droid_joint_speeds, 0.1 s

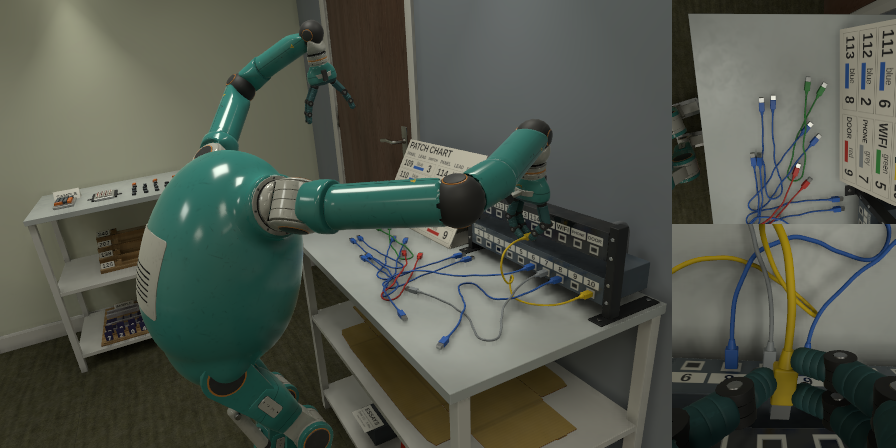R joints 80 84 -45 80 94 -94 -70, 548 -441 964, 9 8 -99, 5 100 9, 7, tips 0 -12 144, 12 12 146, -12 11 146. L joints 146 71 -80 92 -64 110 40, 457 206 1234, 17 5 -98, 95 -27 15, 126, tips 0 75 145, 12 -74 147, -12 -74 147. Torso joints 424. Base. Camera -347 -1053 1413, 49 80 -35, 82 -56 -11

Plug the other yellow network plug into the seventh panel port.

[0.04, -0.08, -0.02, -0.13, -0.05, -0.02, -0.05, 1.00, 0.000, 0.000, 0.010, 0.000, 0.010, 0.010, 0.000, 0.000, 0.000, 0.00, 0.00, 0.00, 0.00, 0.00, 0.00, 0.00, 0.00, 0.000, 0.000, 0.000, 0.000, 0.000, 0.000, 0.000, 0.000, 0.000, 0.000, 0.000, 0.000, 0.00]
